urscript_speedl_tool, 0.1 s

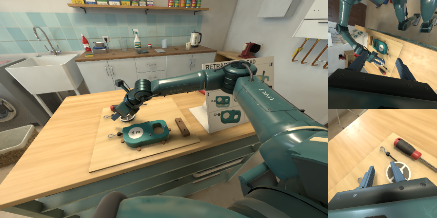R -211 332 380, -67 71 21, 31 1 95, 45. L -330 112 143, 71 68 20, -65 73 -20, 80. Base. Camera 396, 0 62 78, 100 0 0

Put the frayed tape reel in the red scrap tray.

speedl(in_tool([-0.006, 0.029, -0.005, 0.00, 0.00, 0.00]), a=5) # right
rq_move(150) # right
speedl(in_tool([0.000, 0.000, 0.000, 0.00, 0.00, 0.00]), a=5) # left
rq_move(70) # left
set_base([0.000, 0.000, 0.00])
